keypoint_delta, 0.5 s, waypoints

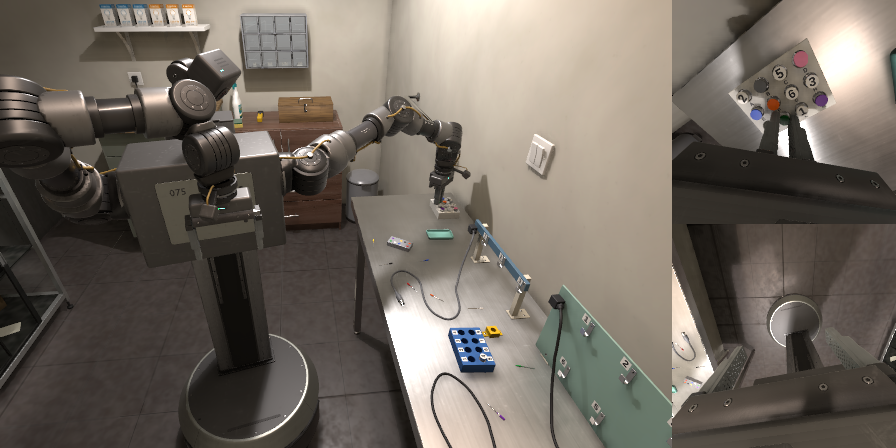R -214 451 603, 0 100 0, -95 0 -30, 110. L 407 714 1271, 0 100 0, -65 0 -76, 13. Base. Camera 757, 0 55 84, 100 -1 0

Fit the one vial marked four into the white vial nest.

R501500500 L500501500491501489510501512 B500500500
